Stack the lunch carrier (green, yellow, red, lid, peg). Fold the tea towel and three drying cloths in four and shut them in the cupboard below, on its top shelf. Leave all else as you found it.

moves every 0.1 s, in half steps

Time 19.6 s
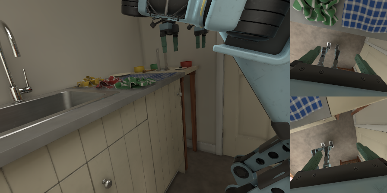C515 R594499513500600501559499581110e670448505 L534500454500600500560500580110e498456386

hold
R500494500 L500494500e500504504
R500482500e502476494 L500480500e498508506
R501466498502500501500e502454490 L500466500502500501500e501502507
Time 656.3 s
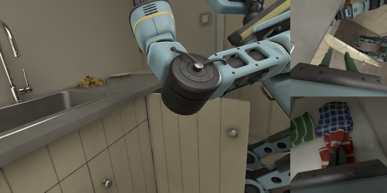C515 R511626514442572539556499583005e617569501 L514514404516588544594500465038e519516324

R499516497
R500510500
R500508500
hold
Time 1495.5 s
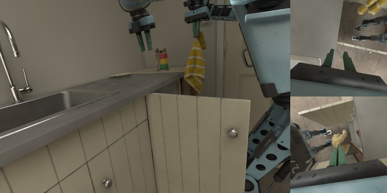C515 R569484462489598485420500560003e610441538 L503496430513598516578500438030e504458346

R486468483
R483460478
R480456476
R480454476
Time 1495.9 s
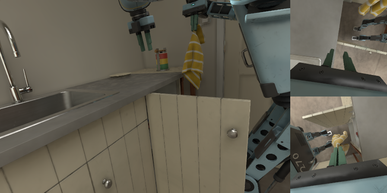C515 R565475458489598485420500560003e606436534 L503496430513598516578500438030e504458346

R480456476
R482458477499500502500
R484464480e490474478
R488476486
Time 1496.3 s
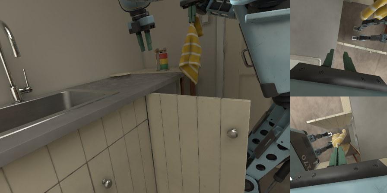C515 R561466453488598484420500560003e603431528 L503496430513598516578500438030e504458346

R494486493
hold
R498498499
hold
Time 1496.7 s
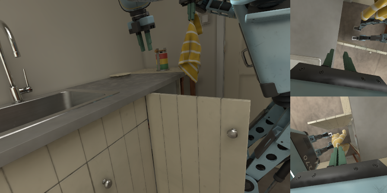C515 R561465452488598484420500560003e602429527 L503496430513598516578500438030e504458346

R500500500
hold
B504500499
B515498497
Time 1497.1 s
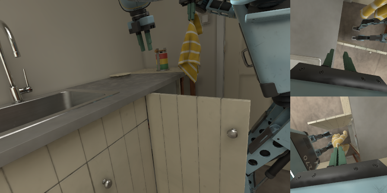C515 R560464452488598484420500560003e602429527 L503495430513598516578500437030e504458346

B530496495
B543494493
B552493491
B556493491
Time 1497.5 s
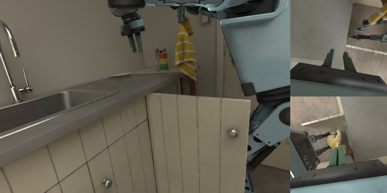C515 R548465465488598485421500562003e591429539 L489496444513598516577500436030e490458360

B554493491
B546494492
B534495494
B519497497
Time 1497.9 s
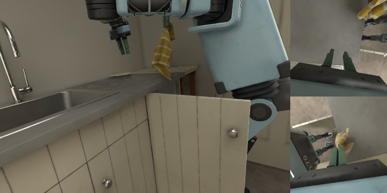C515 R532465481488598485423500564003e578429553 L474496461514598515575500434030e472458376

hold
hold
hold
hold
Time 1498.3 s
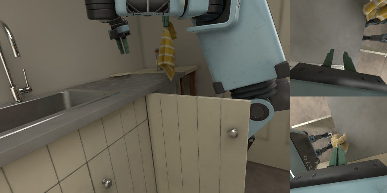C515 R533464480487598485423500564003e577429553 L474495461513598516575500434030e471458377

hold
hold
hold
hold
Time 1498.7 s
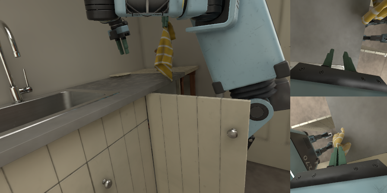C515 R532465481487598485423500564003e577429554 L473496461513598515575500434030e471458377

hold
hold
hold
hold
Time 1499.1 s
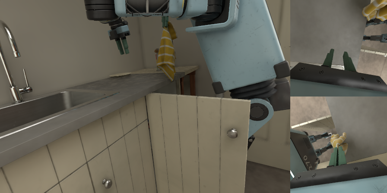C515 R532465481488598485423500564003e577429554 L473496461514598515575500434030e471458377

hold
hold
hold
hold
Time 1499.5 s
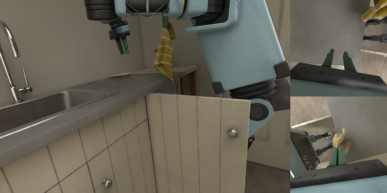C515 R532465481487598485423500564003e577429554 L473496461513598515575500434030e471458377

hold
hold
hold
hold
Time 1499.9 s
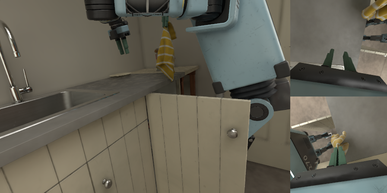C515 R532465481487598485423500564003e577429554 L473496461513598515575500434030e471458377

hold
hold
hold
hold
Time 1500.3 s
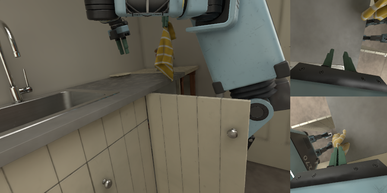C515 R532465481487598485423500564003e577429554 L473496461513598515575500434030e471458377

hold
hold
hold
hold
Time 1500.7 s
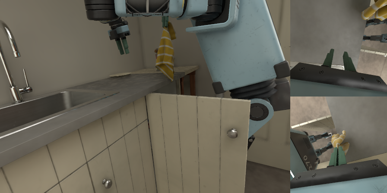C515 R532465481487598485423500564003e577429554 L473496461513598515575500434030e471458377

hold
hold
hold
hold
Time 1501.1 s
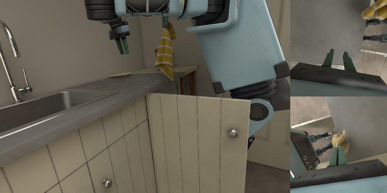C515 R532465481487598485423500564003e577429554 L473496461513598515575500434030e471458377

hold
hold
hold
hold
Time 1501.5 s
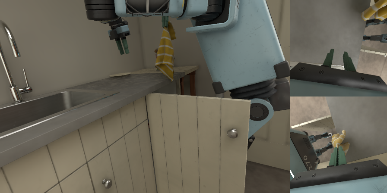C515 R532465481487598485423500564003e577429554 L473496461513598515575500434030e471458377

hold
hold
hold
hold
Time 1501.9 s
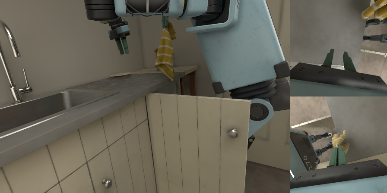C515 R532465481487598485423500564003e577429554 L473496461513598515575500434030e471458377

hold
hold
hold
hold
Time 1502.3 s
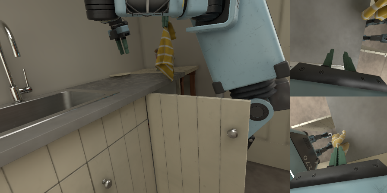C515 R532465481487598485423500564003e577429554 L473496461513598515575500434030e471458377

hold
hold
hold
R500500500500502500500
R497500501500506500500
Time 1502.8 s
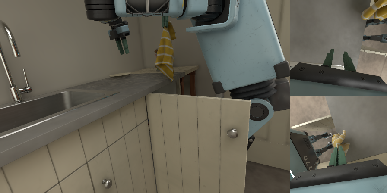C515 R532465481487598485424500564003e577429554 L473496461513598515575500434030e471458377

R495502502500516500500
R494502504499524502500
R494502504499528502500
R493502506500530500500
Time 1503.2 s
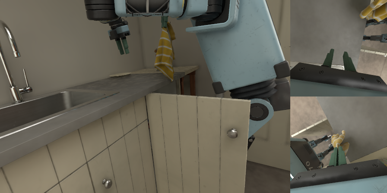C515 R531465482484598487434500576003e578428553 L473496461513598515575500434030e471458377

R491502505500532500500
R490502504499534502500
R491502505499534502500
R493504506499532502500e507484494
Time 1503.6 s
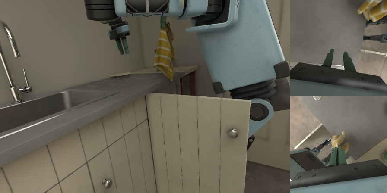C515 R529466483480598491458500591003e579426553 L473496461513598515575500434030e471458377

R493504506501532503500e508480492
R491502505501532503500
R491502505500532500500
R491502505500534500500
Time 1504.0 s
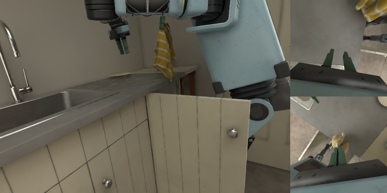C515 R527466484478597497482499598003e580422551 L473496461513598515575500434030e471458377

R493502506499532502500
R493502506499532502500
R493502506499532502500
R491504505499532502500
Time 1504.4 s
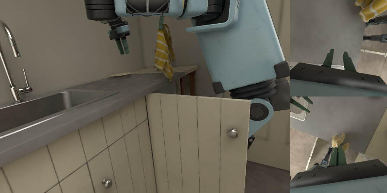C515 R526467485476597502506500600003e580420549 L474496461513598515575500434030e471458377

R490508509500532500500e500486489
R486512512500530500500e496492490
R477524518498526499500e493504497
R467538527499522497500e486518503
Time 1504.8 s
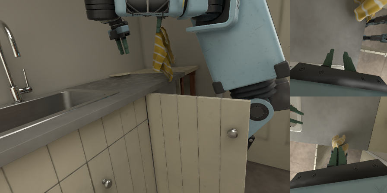C515 R521471488478597506528501596003e579419547 L474496461513598515575500434030e471458377

R459546535500518496500e480522500
R460546533500516496500
R476528520
R493510506
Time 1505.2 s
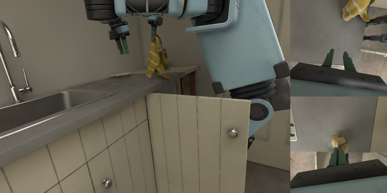C515 R515479494481598508536500593003e575423548 L473496461513598515575500434030e471458377

R500500500499500502500
hold
hold
R480522516499508497500
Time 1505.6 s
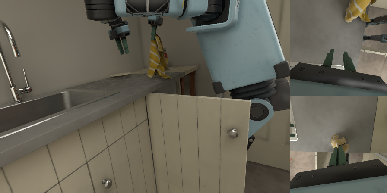C515 R514479494480598507537501593003e576423548 L474496461513598515575500434030e471458377

R462542532500514496500
R456552536500516496500
R457550534499514497500
R462550534499510497500
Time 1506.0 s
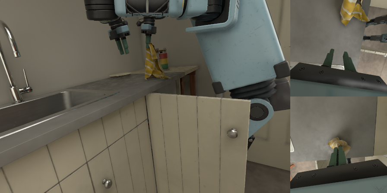C515 R505490502485598508547500588003e571430548 L473496461513598515575500434030e471458377

R462546532e485526500
R463546530500502500500e486524498
R466546529
R464544528
